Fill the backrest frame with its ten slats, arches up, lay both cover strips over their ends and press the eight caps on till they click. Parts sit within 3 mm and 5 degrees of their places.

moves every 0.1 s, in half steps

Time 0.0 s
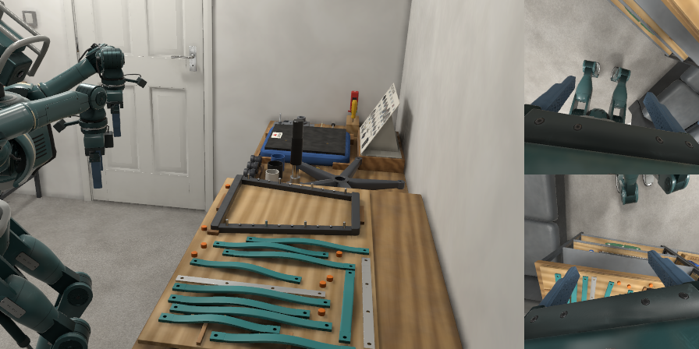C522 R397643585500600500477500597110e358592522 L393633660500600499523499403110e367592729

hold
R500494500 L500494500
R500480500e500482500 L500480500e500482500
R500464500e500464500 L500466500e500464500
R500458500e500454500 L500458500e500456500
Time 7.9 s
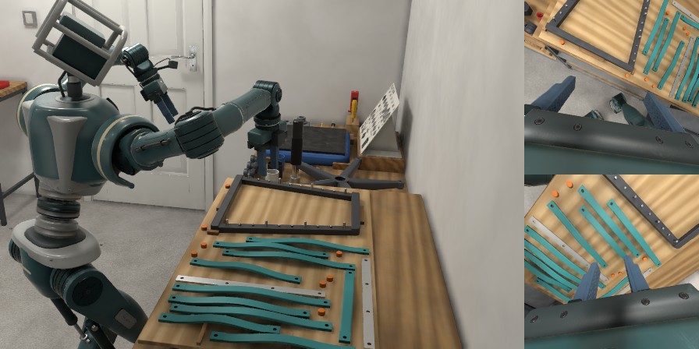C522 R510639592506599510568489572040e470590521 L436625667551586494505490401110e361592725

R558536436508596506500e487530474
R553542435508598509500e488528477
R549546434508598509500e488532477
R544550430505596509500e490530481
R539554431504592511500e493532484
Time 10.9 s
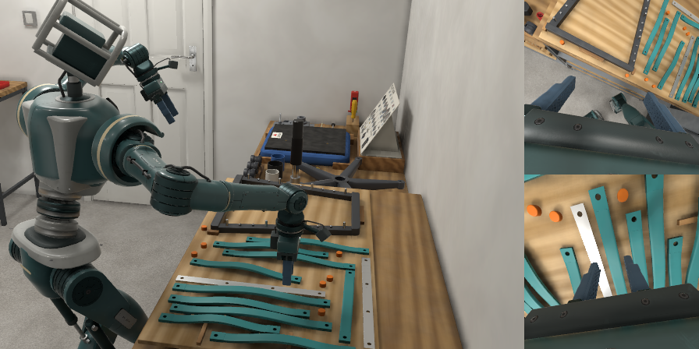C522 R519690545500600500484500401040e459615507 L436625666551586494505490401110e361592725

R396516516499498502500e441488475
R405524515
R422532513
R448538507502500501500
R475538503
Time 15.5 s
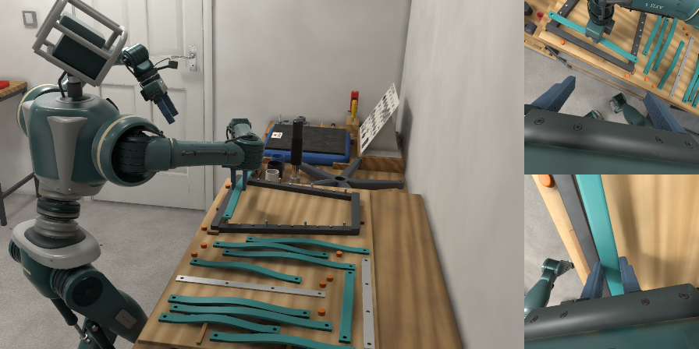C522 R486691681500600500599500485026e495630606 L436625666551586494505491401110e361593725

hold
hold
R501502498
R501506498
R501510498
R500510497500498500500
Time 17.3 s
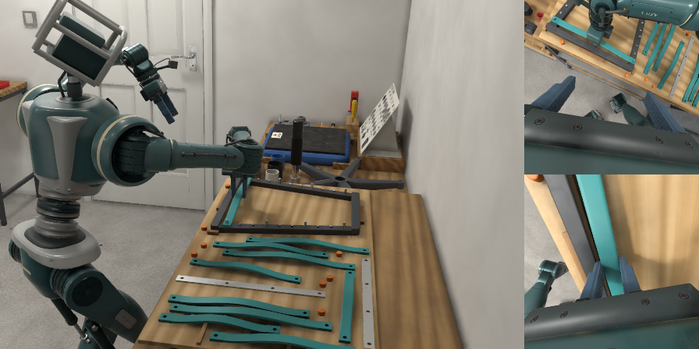C522 R486698680500600500599500485026e494633606 L436625666551586494505490401110e361593725

R501502498500500500510
R501502498500500500505
hold
R499500502
R499492502
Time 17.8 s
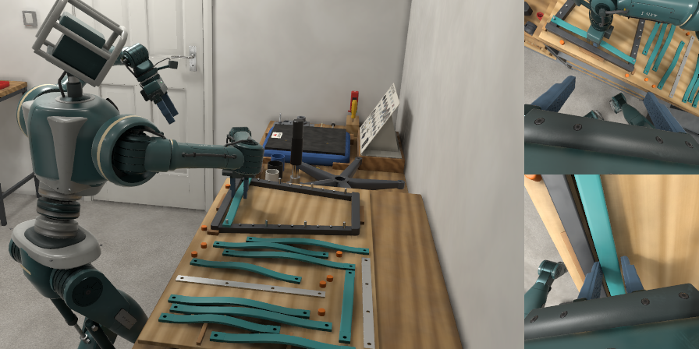C522 R486698680500600500599500485031e494633606 L436625666551586494505490401110e361593725

R499476502
R502462491498502499500
R507452472497508497500
R512456448497516497503
R518468421495524496500
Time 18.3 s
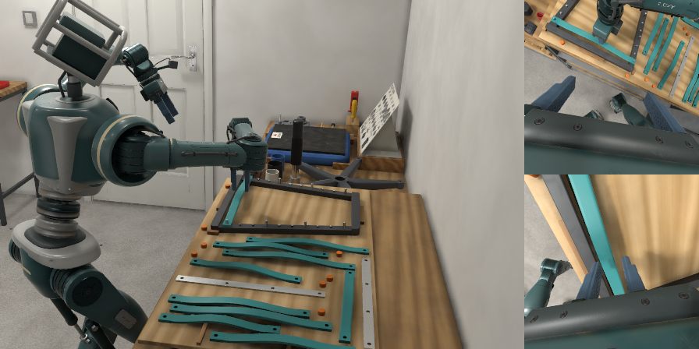C522 R488688673502600498597498477034e497629601 L436625667551586494505490401110e361593725

R522480404493528496500
R523486393491532495500
R524488388491534495500
R526488387491534495500
R526486387489534494500
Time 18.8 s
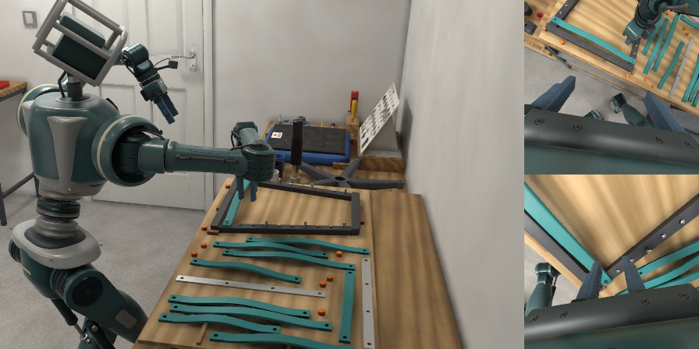C522 R494685647505599491588492453034e501626577 L436625666551586494505490401110e361593725

R526488387489534494500
R526490387491534495500
R525494384491534495500
R524496385491534495500
R524498385489532494500
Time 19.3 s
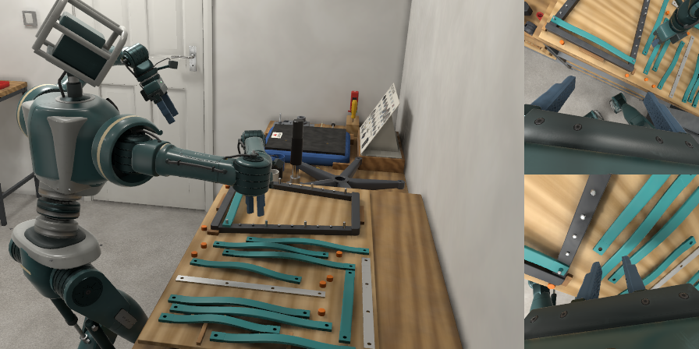C522 R501682614505598481567482428034e498624552 L436625666551586494505490401110e361593725

R526498387489532494500
R524500385491534495500
R524502385491534495500
R524504385491534492500
R523506387491534492500
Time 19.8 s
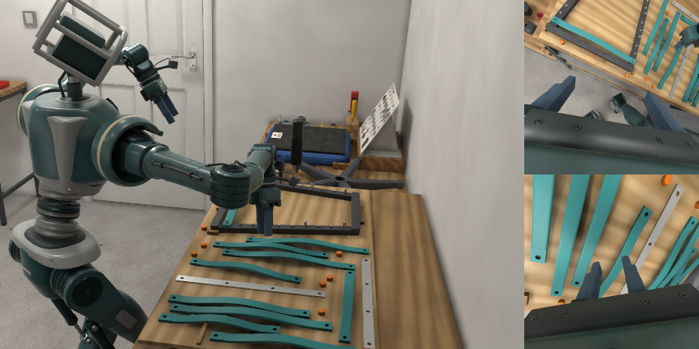C522 R508683585504596472541473413034e486622530 L436625666551586494505490401110e361593725

R523508387491534495500
R523508387491534495500
R523510387491532495500
R523510387491532492500e453494456
R524512388491534492500e455498463
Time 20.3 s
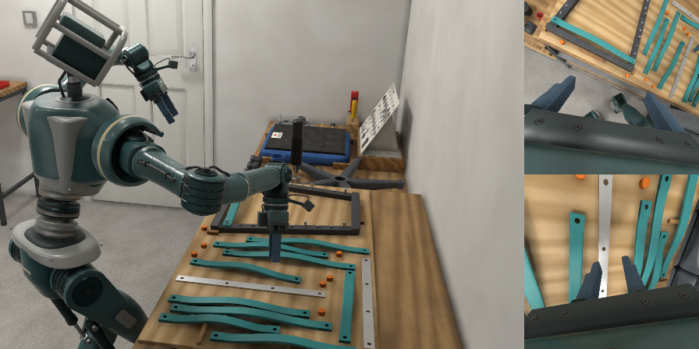C522 R514685555499593464511465407034e473619515 L436625666551586494505490401110e361593725

R523512390492534494500
R522512391491532495500
R518510406491528495500
R513506430494520495500
R509504458497512497500
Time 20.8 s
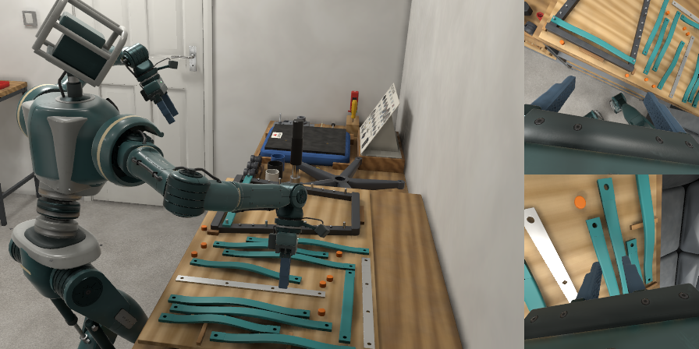C522 R518688532493591460487459410034e465617510 L436625666551586494505490401110e361593725

hold
hold
hold
hold
hold
R489502504
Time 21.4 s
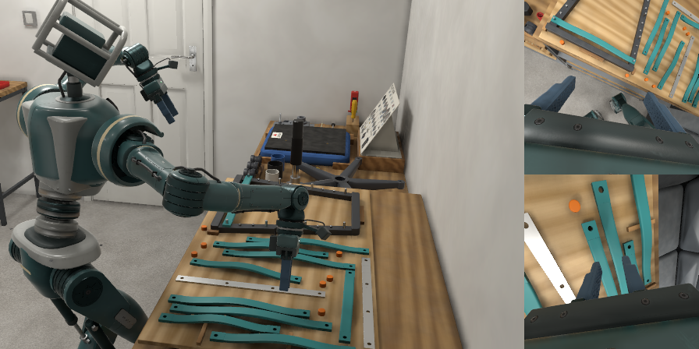C522 R519688531493591459486459410034e464617510 L436625666551586494505490401110e361593725

R474504510
R448508517e474500484
R426512524e467498481
R413518527e464494481
R412522526500500500500e467490483
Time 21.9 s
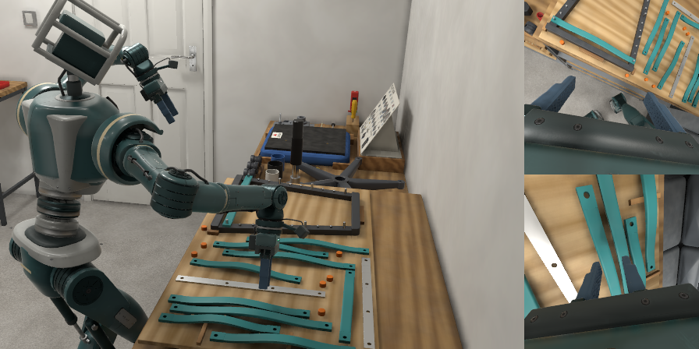C522 R504691535493591459486459410034e458616506 L436625666551586494505490401110e361592725

R425528516e476496491
R445530507
R468536495
R486536489
R495532488
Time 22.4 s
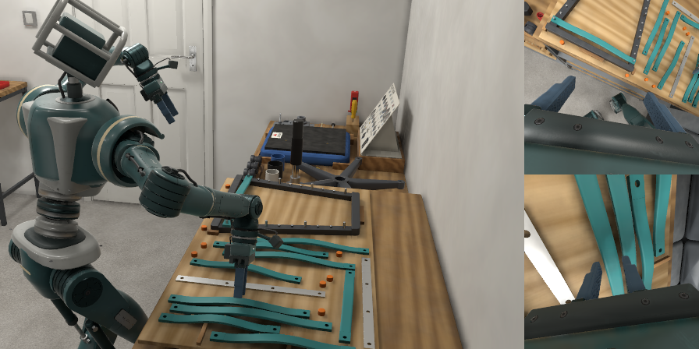C522 R491699536493591459486459410034e455615505 L436625666551586494505490401110e361593725

R497526487
R498516493
R500506497
hold
R500498500500500500466
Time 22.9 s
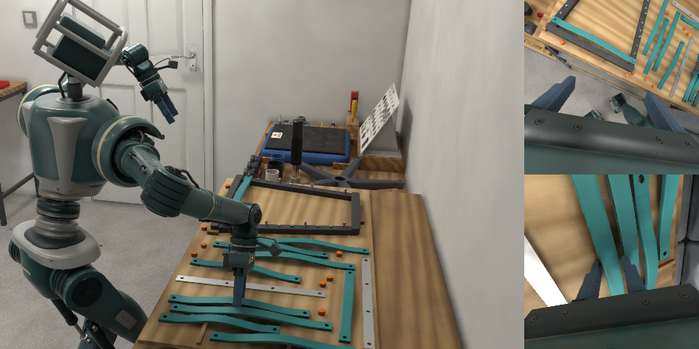C522 R491703535493591459486459410034e455614505 L436625666551586494505490401110e361593725

hold
R500500500
hold
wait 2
R502484501
R502466501
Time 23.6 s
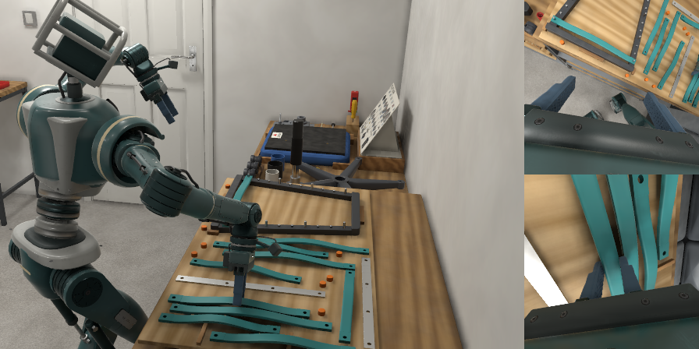C522 R491701535493591459486459410026e455614505 L436625666551586494505490401110e361593725

R502446504500498500500
R503436513500496500500e481502492
R508446538500488500500
R518466564500482500500
R526486588500474500500
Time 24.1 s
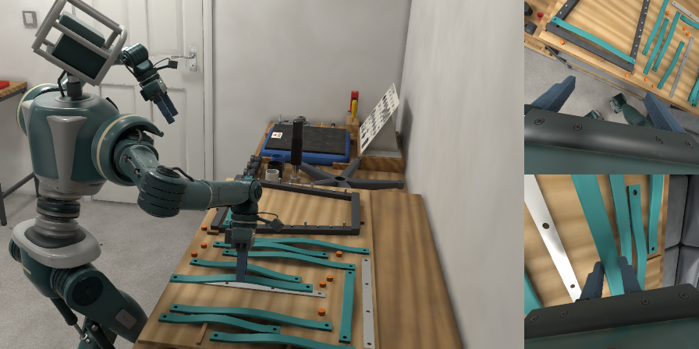C522 R493689542497591459493459409026e455615505 L436625666551586494505491401110e361592725

R527496602500468500500
R527500610500466500500
R528500611500464500500
R529500609500464500500
R529500609500464500500
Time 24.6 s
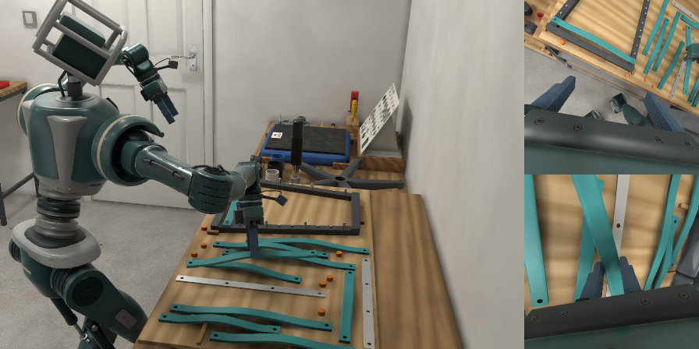C522 R500688570509591460521459412026e478620521 L436625666551586494505491401110e361592725

R528500611500464500500
R530500612500462500500
R531500611500462500500e556512590
R529500609501462498500e546508589
R528498611501462498500e539506591
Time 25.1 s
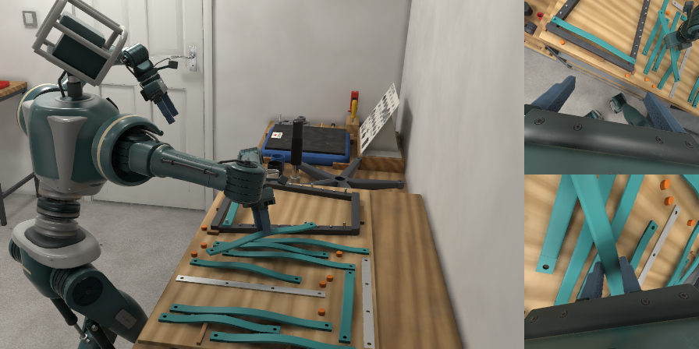C522 R508688599522591465550458424026e495624544 L436625666551586494505491401110e361592725

R527500612500462500500e533506592
R530500612500462500500
R530498612500462500500
R528498611503464500500
R527500612503464500500
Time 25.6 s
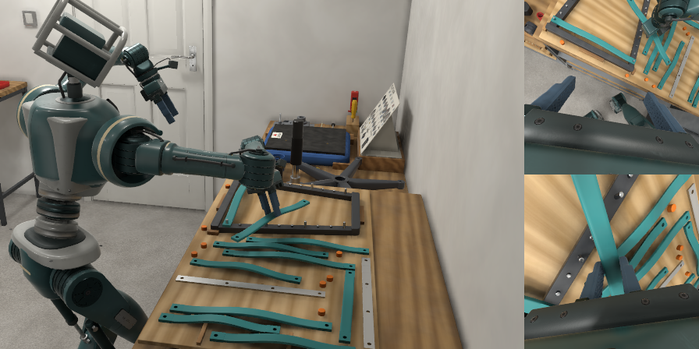C522 R515688628532591474572459445026e501626568 L436625666551586494505491401110e361593725

R528500614501464498500
R527498612501464498500
R527498612501464498500
R528498611500464500500
R527502610500466500500
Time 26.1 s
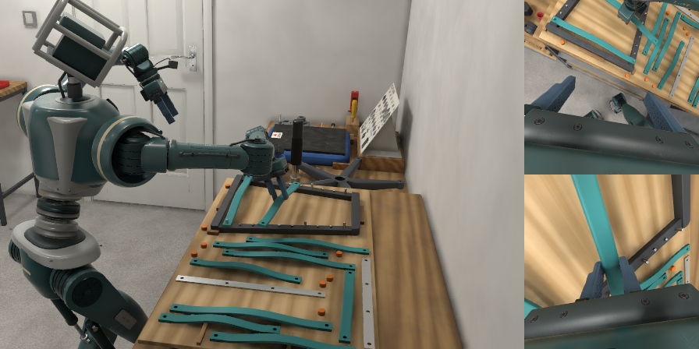C522 R522688658539591485586458471026e500627591 L436625666551586494505491401110e361593725

R526506601503470500500
R517512574503478500500
R511516543501486498500
R506512518
hold
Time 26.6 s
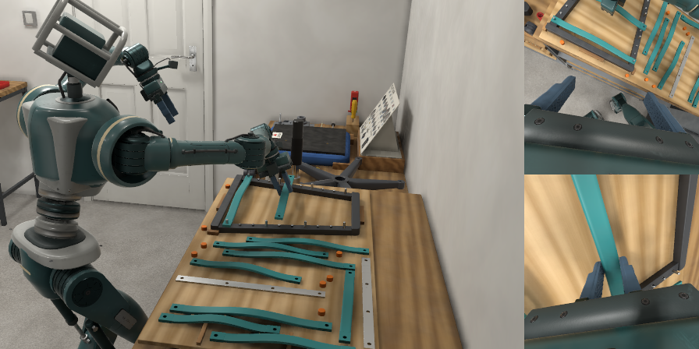C522 R526691675541591492590458486026e496629604 L436625666551586494505491401110e361593725

hold
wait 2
R500500500
R501504498
R501510498502500501500
R501512498
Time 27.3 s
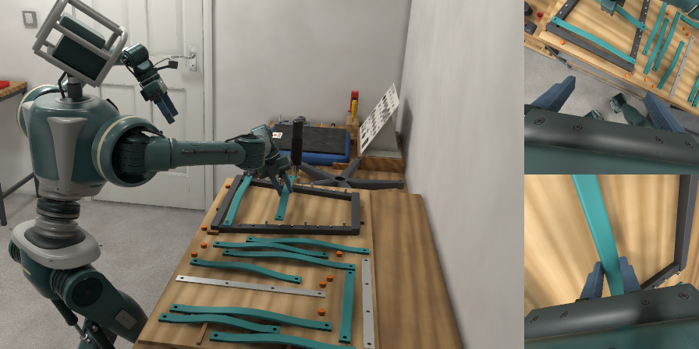C522 R526692674541591493590459486026e496629604 L436625666551586494505490401110e361593725

R500512497
R498512499
R500512500
R500512500
R500512500
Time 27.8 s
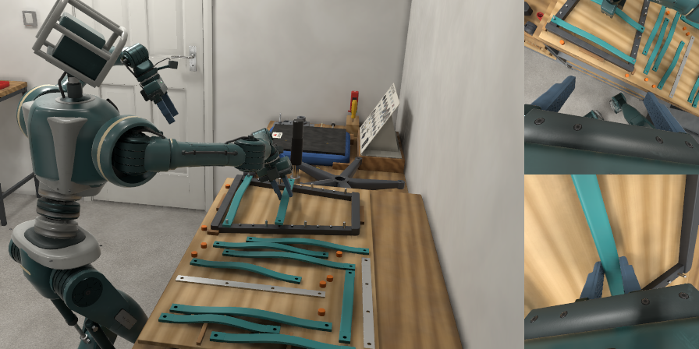C522 R526695674541591493590459486026e495631604 L436625667551586494505490401110e361593725

R500512500
R500510500
R500510500
R500508500
hold
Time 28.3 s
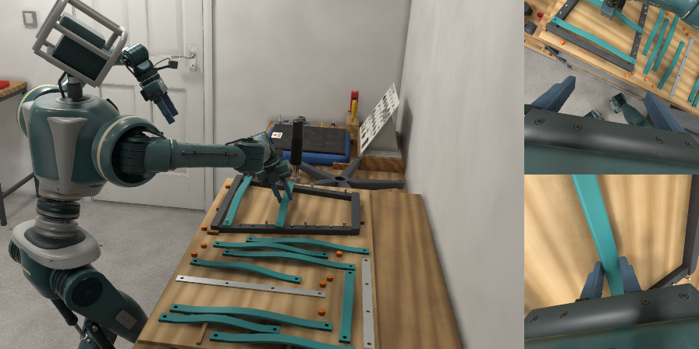C522 R526697674541591493590459486026e495632604 L436625666551586494505490401110e361593725

hold
R500504500499500502510
R500504500500500503505
R500502500
hold
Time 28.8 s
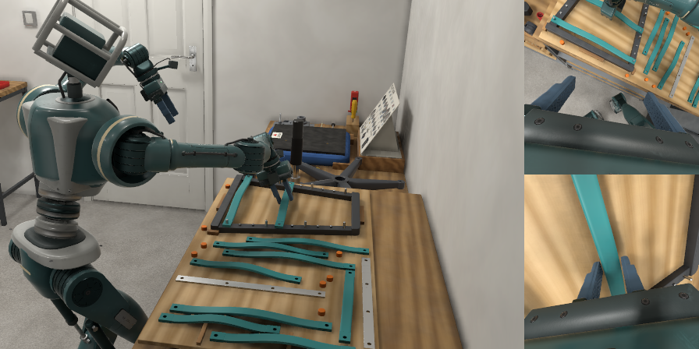C522 R526698674540592493590460486031e495632604 L436625666551586494505490401110e361593725

R499496502
R493484502
R487470500
R484456485501504498500
R484452466503510500509
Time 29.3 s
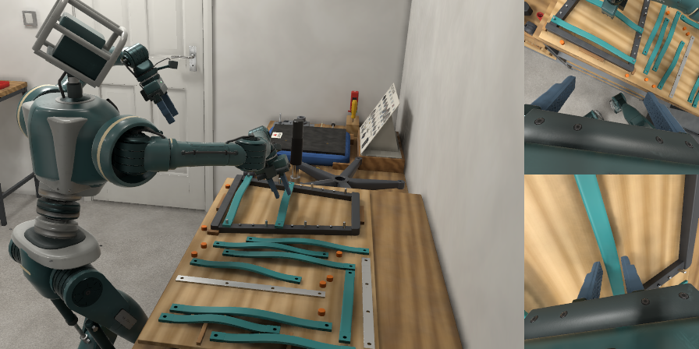C522 R524691672540591493590459484031e496629603 L436625667551586494505490401110e361593725

R491464438505518504500
R500476415505524507500
R506486399506530505500e519486407
R505488393506532505500
R506490389506532505500
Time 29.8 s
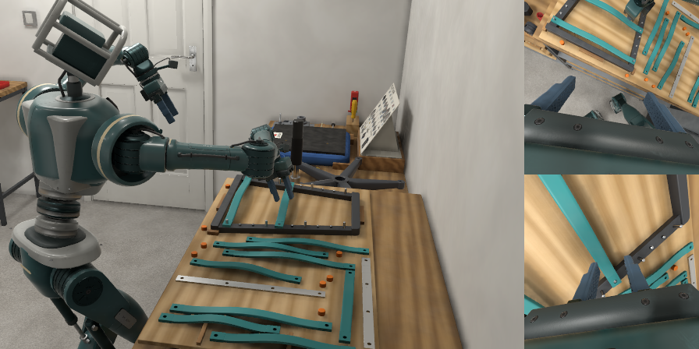C522 R524685649534593490585464461040e501625582 L436625666551586494505490401110e361592725

R504490387506532508500
R506490389508532506500
R506490389508532506500
R505492390508532506500
R506492389506532505500
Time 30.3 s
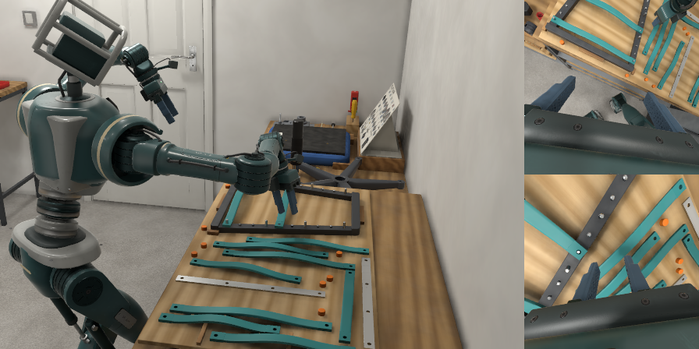C522 R525683619526596488571473436040e498624554 L436625666551586494505490401110e361592725

R506494391506530505500
R506498391506530508500
R506500389506532508500
R506500389506532505500
R506502391506532505500
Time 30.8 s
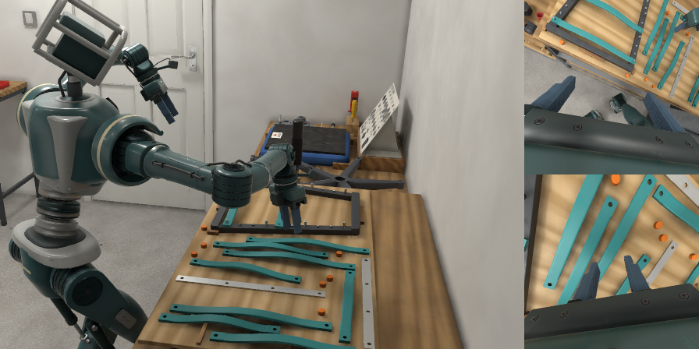C522 R527682590517598488552481417040e487621531 L436625666551586494505490401110e361592725

R506504391508532506500
R508506390508532506500
R506506389506530505500
R505508390506530505500e445494450
R506508391506532505500e446500456
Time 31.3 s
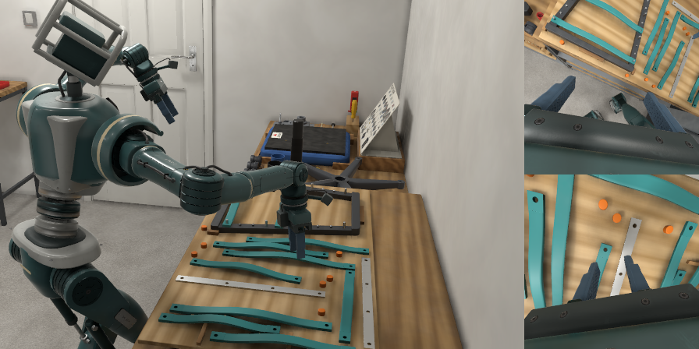C522 R528684564510599491529488405040e472618515 L436625666551586494505490401110e361592725

R506510391508532506500
R506510391508532506500
R506512391506532505500
R506512391506530505500
R505512396506530505500
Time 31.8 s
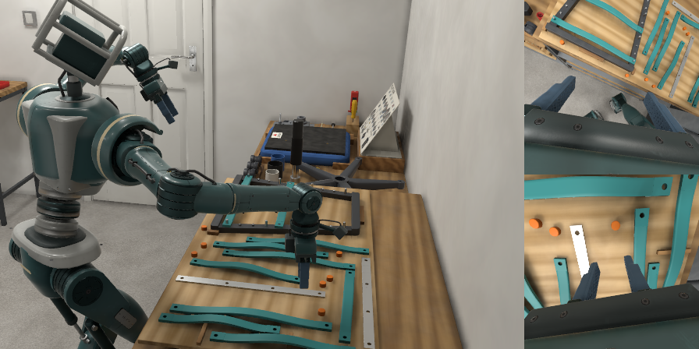C522 R530687533502600496499496400040e461617508 L436625666551586494505490401110e361592725

R505510403506528505500
R506508427506522502500e489506494
R504504454502512501500
R501502480500506500500
hold
